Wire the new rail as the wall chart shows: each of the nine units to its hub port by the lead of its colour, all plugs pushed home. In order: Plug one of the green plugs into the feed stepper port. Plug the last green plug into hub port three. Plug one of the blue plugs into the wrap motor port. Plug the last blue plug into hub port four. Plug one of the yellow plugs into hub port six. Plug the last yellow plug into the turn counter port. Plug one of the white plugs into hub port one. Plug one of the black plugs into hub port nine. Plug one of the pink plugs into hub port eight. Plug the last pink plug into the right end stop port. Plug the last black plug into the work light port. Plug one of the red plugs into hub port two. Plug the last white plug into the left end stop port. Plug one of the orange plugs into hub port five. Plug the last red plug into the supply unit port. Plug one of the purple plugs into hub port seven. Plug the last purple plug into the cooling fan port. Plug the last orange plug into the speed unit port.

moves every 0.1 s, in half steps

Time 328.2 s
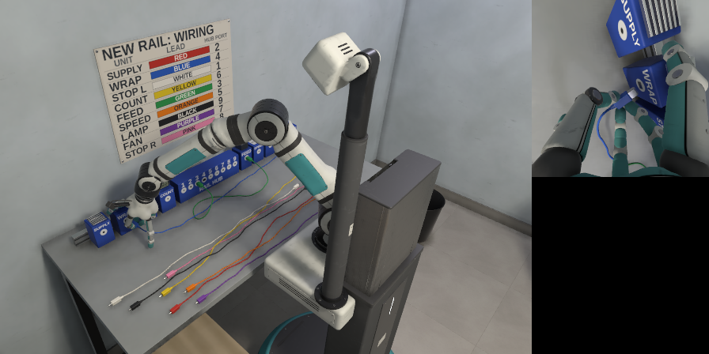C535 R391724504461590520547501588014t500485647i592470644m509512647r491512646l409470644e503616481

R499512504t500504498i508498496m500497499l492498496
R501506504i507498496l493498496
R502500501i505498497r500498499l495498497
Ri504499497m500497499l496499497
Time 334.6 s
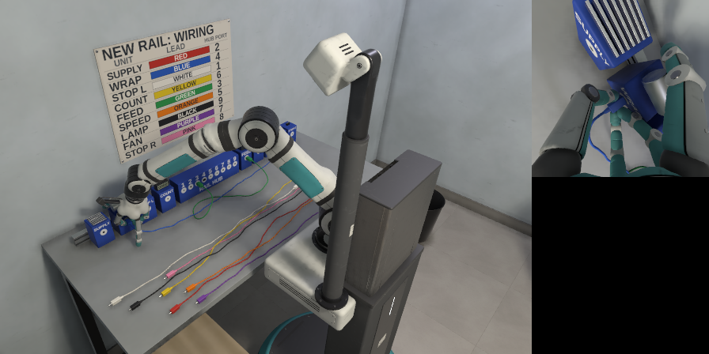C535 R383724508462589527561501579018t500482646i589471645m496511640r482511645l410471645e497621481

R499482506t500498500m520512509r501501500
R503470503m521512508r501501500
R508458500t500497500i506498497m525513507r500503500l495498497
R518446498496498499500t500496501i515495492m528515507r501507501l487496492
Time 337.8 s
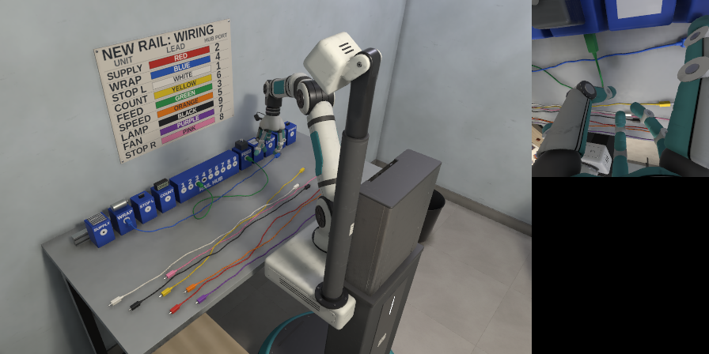C535 R507712606496597476597499478033t500476647i613464629m514520647r486520646l389464631e538619529

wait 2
Ri500499500
hold
R507498494
R518500489i501499499
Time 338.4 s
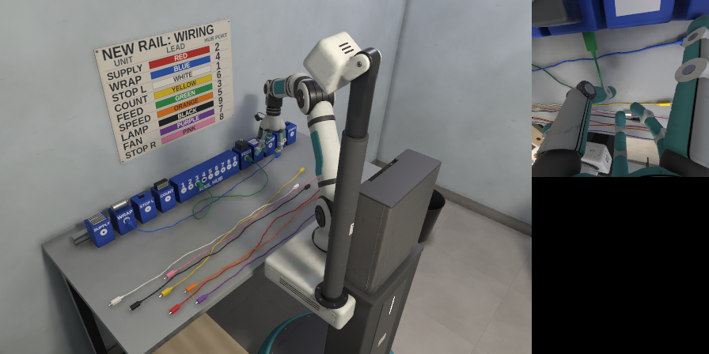C535 R508712605496597476597499478033t500476647i613463629m514520647r486520646l389464631e539619528

R527510491498502499500
R531524499497506497500
R524534506497506497500
R513538511
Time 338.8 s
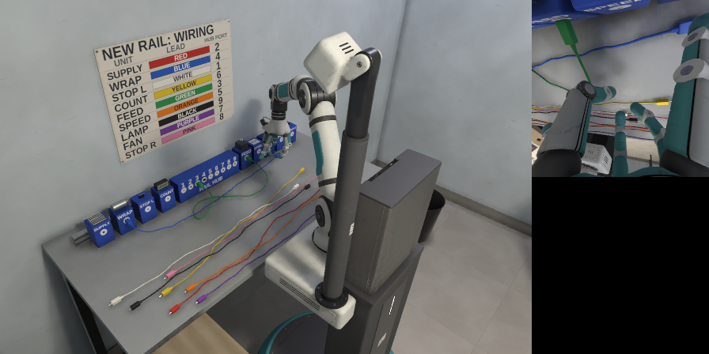C535 R513717606497596474597496475033t500476647i613463629m514520647r486520646l389464631e540620530

R503534512500502498500
R498526509
R497514505
R500504500
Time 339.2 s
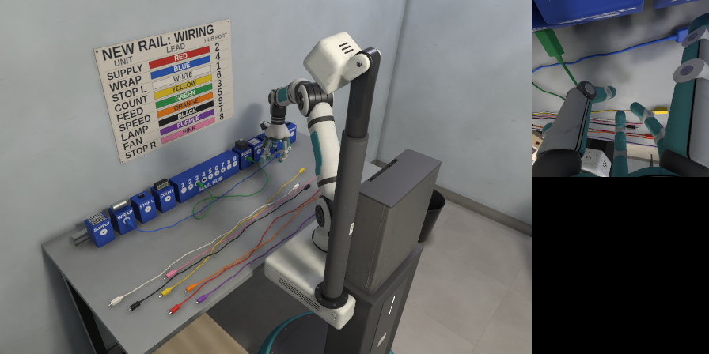C535 R513723608497596473596495474033t500476647i613463629m514520647r486520646l389464631e539623534

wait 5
R500498498
hold
hold
R497518503
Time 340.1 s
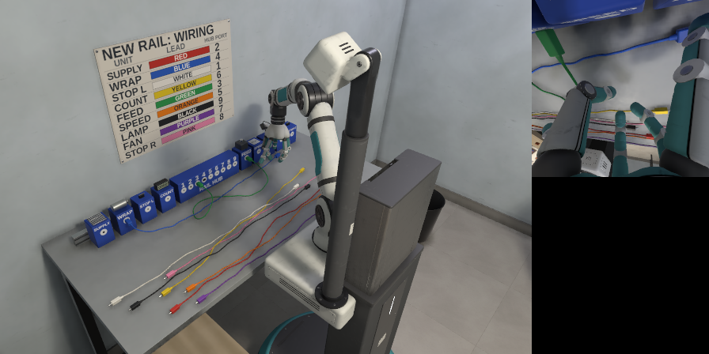C535 R513723608497596474596495474033t500476647i613463629m514520647r486520646l389464631e539623534

R493536506
R493538506502500500500
R497532503
R500522500
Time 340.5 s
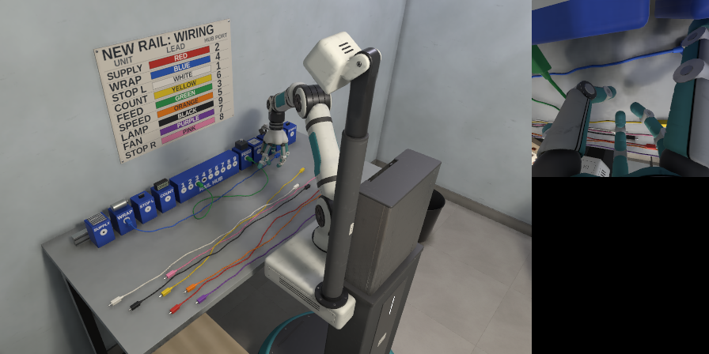C535 R511731609498597474596495474033t500476647i613463629m514520647r486520646l389464631e538627537

R501514498
R503506497
R506500492
R515498484
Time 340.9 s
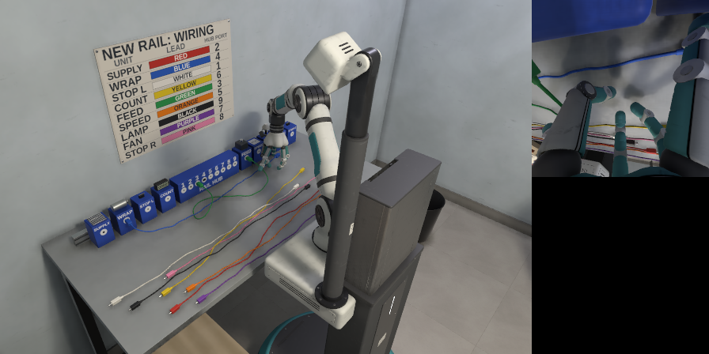C535 R512733609498597474596495474033t500476647i613463629m514520647r486520646l389464631e538627537

R521498476
R522498472
R521498468
R521498466
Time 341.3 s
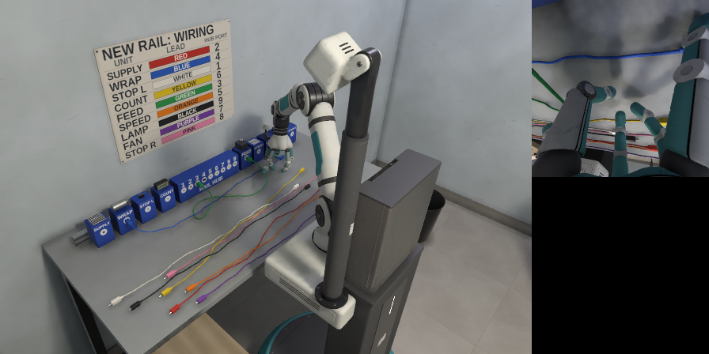C535 R516733604498597475596496474033t500476647i613463628m514520647r486520646l389464631e540622533

R519496469
R510486481i499501501
R501474496500502500500
R499458506501506498500
